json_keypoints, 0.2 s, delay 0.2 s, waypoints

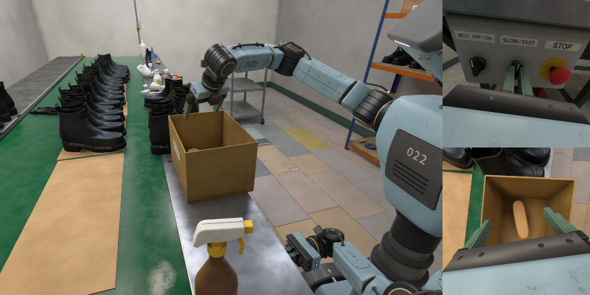R 522 -430 1046, 21 -46 -86, -91 -42 1, 110. L 361 -81 703, 100 10 0, 10 -99 -13, 9. Camera 626 376 1340, -19 -86 -47, -98 20 2
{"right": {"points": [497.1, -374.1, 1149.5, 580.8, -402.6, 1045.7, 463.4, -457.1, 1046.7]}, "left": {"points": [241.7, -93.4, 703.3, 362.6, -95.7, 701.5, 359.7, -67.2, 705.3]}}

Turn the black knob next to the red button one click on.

{"right": {"points": [496.6, -374.4, 1149.4, 580.6, -402.2, 1045.7, 463.4, -457.4, 1046.4]}, "left": {"points": [241.3, -92.6, 703.6, 361.4, -87.7, 696.6, 360.0, -73.4, 710.5]}}
